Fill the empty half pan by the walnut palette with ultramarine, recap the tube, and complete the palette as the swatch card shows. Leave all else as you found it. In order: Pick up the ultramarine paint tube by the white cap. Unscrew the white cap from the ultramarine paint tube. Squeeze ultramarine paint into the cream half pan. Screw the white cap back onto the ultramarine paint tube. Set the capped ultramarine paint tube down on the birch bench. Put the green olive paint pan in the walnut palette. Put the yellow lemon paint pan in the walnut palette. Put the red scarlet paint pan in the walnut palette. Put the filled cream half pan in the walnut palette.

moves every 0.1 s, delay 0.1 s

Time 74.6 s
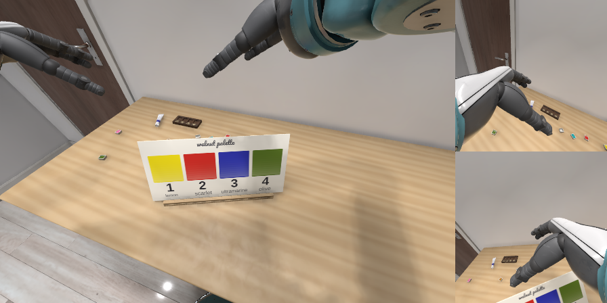C547 R501519318431558542551498586096t515488623i521606624m504606625e591510283 L435527325555565552556518419096t515512623i521394624m504394625e370548260 E503547

hold
B500502499
B500507497
B500515495
B499523493
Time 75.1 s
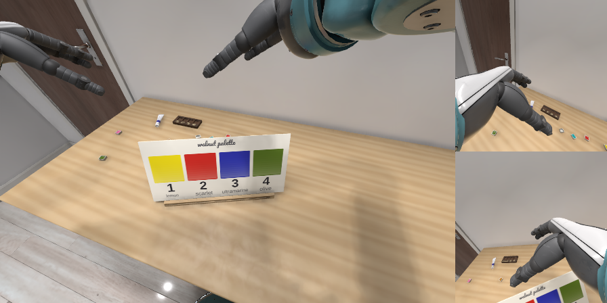C547 R501519318430558542551498586096t515488623i521606624m504606625e591510283 L435527325555565552556518419096t515512623i521394624m504394625e370548260 E503547

B499531490
B499537487
B500543485
B500549484
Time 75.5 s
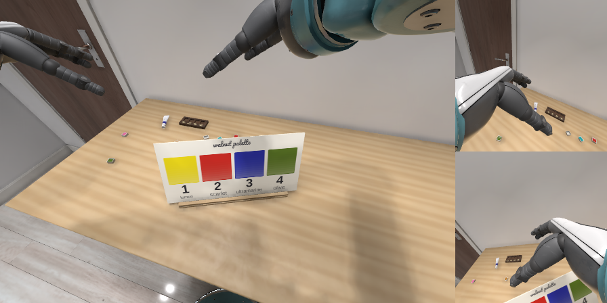C547 R501519318430558542551498586096t515488623i521606624m504606625e591510283 L435527325555565552556518419096t515512623i521394624m504394625e370548260 E503547

B499554482
B499559480
B500563478
B500566477
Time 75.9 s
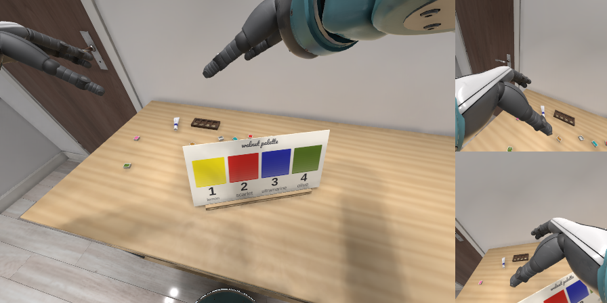C547 R501518318430558542551498586096t515488623i521606624m504606625e594510284 L435526325555565552556518419096t515512623i521394624m504394625e373548259 E503547

B499568477
B499570477
B500571476
B500572476
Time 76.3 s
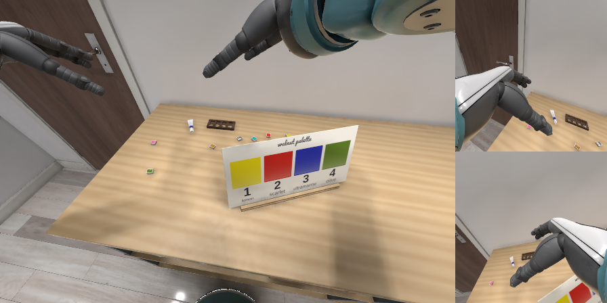C547 R501518318430558542551498586096t515488623i521606624m504606625e591510283 L435527325555565552556518419096t515512623i521394624m504394625e371548260 E503547

B500571476
B500569476
B499566477
B499563479
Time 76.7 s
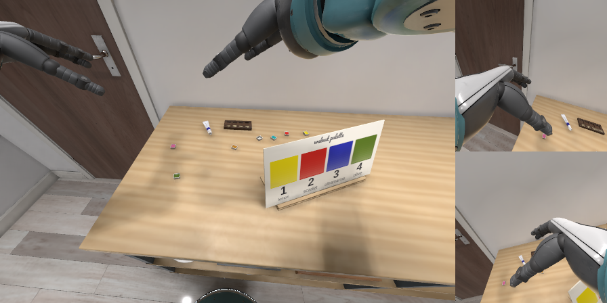C547 R501519318431558542551498586096t515488623i521606624m504606625e591510283 L435527325555565552556518419096t515512623i521394624m504394625e371548260 E503547

B499559480
B500555481
B500550483
B500544485
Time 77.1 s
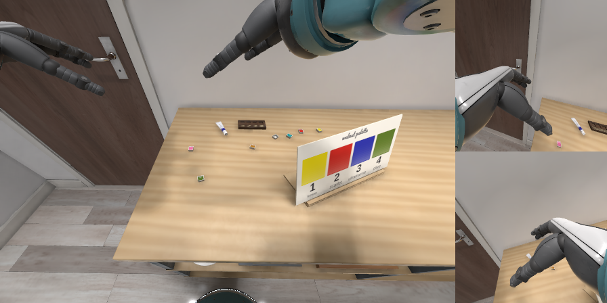C547 R501519318431558542551498586096t515488623i521606624m504606625e594510284 L435527325555565552556518419096t515512623i521394624m504394625e373548259 E503547

B499538487
B499531489
B499524492
B500516495
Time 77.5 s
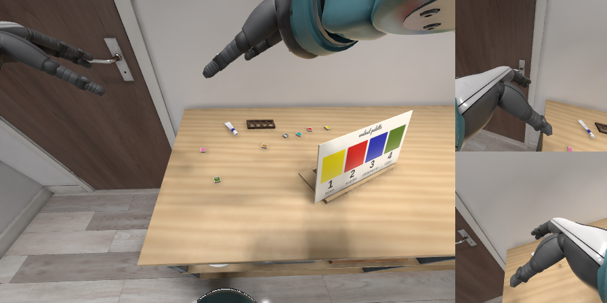C547 R501519318431558542551498586096t515488623i521606624m504606625e592510283 L435527325556565552556518419096t515512623i521394624m504394625e371548260 E503547

B500509497
hold
hold
hold
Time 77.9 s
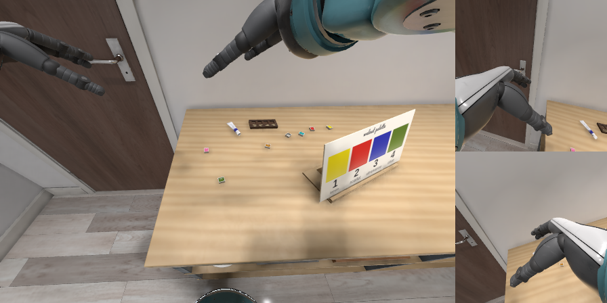C547 R501519318431558542551498586096t515488623i521606624m504606625e591510283 L435527325556565552556518419096t515512623i521394624m504394625e370548260 E503547

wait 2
Rm500499500
Ri498500500m500488501
Ri496500500m500457488
Ri495500500m501442464
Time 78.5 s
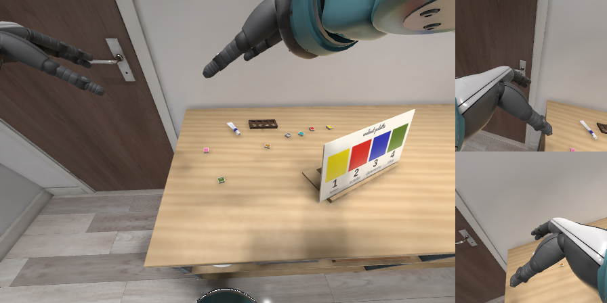C547 R501519318431558542551498586095t515488623i519606624m504590625e591510283 L435527325555565552556518419096t515512623i521394624m504394625e370548260 E503547

Rm502455454
Ri498500500m502479464
Rm501495484
Rm500498493
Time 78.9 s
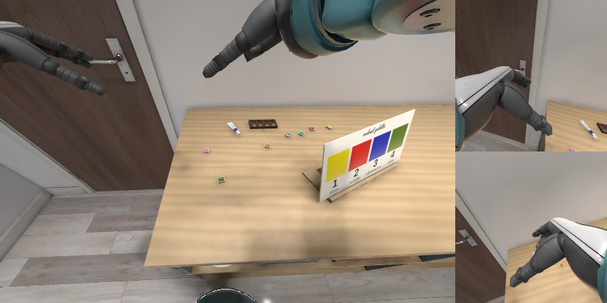C547 R501519318431558542551498586072t515488623i516605624m506544579e591510283 L435527325555565552556518419096t515512623i521394624m504394625e370548260 E503547

Rm500499495
hold
Li501500500
Li502500500m501500500
Lm502500500
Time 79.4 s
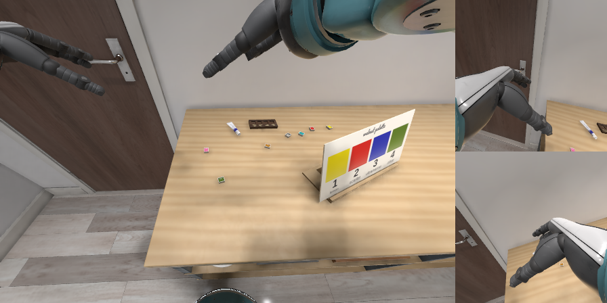C547 R501519318431558542551498586072t515488623i516605624m506543574e591510283 L435527325555565552556518419096t515512623i523395624m505394625e370548260 E503547

hold
hold
Li501500500
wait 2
R500503502499501499500t500505501i499496501 Lt500496501i500508501m500505500
R501506504t500510501i499490501 Lt500490501i500514501m500511500
R501511508497503498500t500512501i500489501 Lt500489501i500514501m500512500
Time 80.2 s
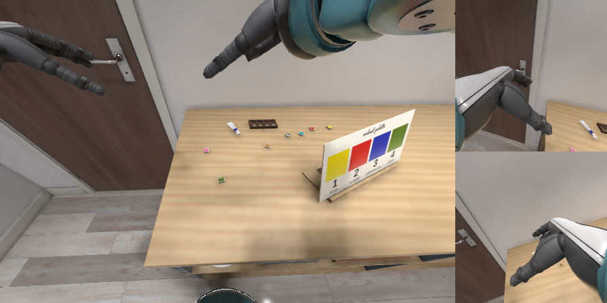C547 R502520318431559542552499586065t515492624i515601625m506543574e591510283 L435527325555565552556518419093t515508624i524403626m506399625e371548260 E503547

R502517512496504497500t500511500i500487497 Lt500487500i500511500m500512500
R503524516495506495500t500511494i500487489 Lt500488500i500511500m500512500
R504529520493507494500t500512487i501486483 Lt500488500i500511500m500512500
R504532522492508494500t500512484i501489486 Lt500487500i500511500m500512500
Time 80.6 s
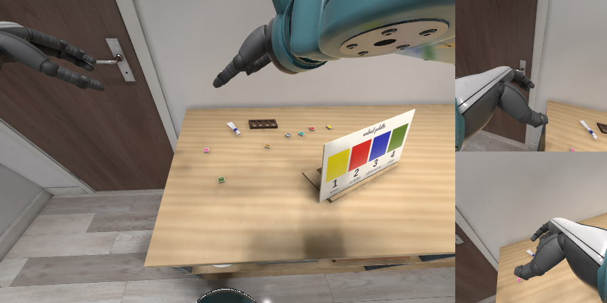C547 R503528324438565543557501582043t515506622i515584619m506543574e589512285 L435527325555565552556518419066t515494624i524415626m506412625e370548260 E503547

R504533523492508493500t500510487i501490492 Lt500488500i500512500m500512500
R504534523493508493500t501511493i500497498 Lt500490500i500505500m500512500
R504534523492508493500t500503497i500496499 Lt500492500i500506500m500505500
R505534523492508493500t501504499i501497500 Lt500498500m501504500
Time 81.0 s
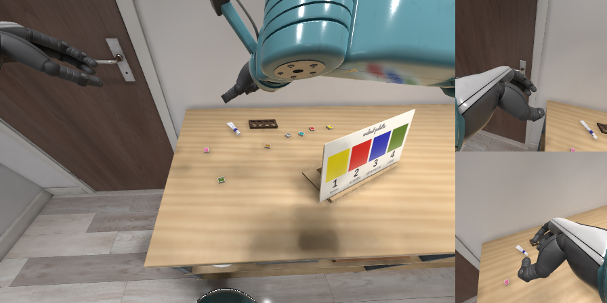C547 R505544335451577540568505573023t516520607i516574608m506543574e583517290 L435527325555565552556518419038t515480624i524427626m506428625e370548260 E503547

R504534522492509493500t500502500i500497500 Lt500497500
R504534522492509492500i500498500 Li500502499m500503499
R504535523492508492500t500499500 Lt500491499i499505499m500506499
R505535523492508493500t501504498i501494498m500500498 Lt500499500i500501500m500501500
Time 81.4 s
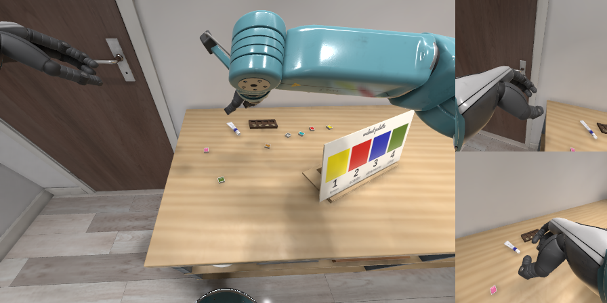C547 R508557343463586536576505565020t516522607i517571608m506543574e577521292 L435527325555565552556518419033t515478624i524431625m506430625e371548260 E503547

R505534523492508493500t500500499i500499500m500501500 Li500498500
R504534522492508493500t501505499i501496499m500500499
R504535522492508492500t500500501i499503501m500500501 Li500498500
R504534522493508492500 Lm500499500
